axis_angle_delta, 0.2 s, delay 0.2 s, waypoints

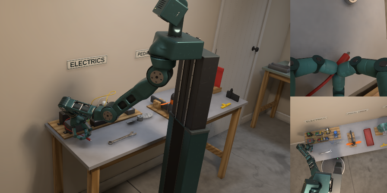R 345 -289 840, -35 41 -84, 38 88 28, 2, tips 0 -11 136, 5 3 133, -9 5 136. Base. Camera 687 1133 1773, -39 -82 -41, -91 39 9

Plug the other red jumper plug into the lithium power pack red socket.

position: 0.0 0.0 2.0; gripper: 0.0; thumb: 0.0 0.7 -0.3; index: -0.5 -0.3 -0.3; middle: 0.9 -0.5 -0.6
